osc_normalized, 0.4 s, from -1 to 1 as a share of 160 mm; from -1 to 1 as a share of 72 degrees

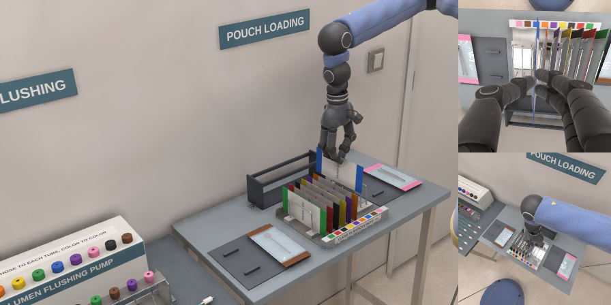R 581 -260 202, -3 -7 -100, 32 95 -7, 0, tips 0 -11 176, 15 10 178, -15 10 178. Base. Camera 22 936 859, 57 -69 -44, -79 -61 -6

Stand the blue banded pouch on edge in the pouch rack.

[-0.020, 0.011, -0.287, -0.031, 0.011, -0.005, 1.00, 0.000, 0.000, 0.000, 0.000, 0.000, 0.000, 0.000, 0.000, 0.000, -0.001, -0.002, -0.001]
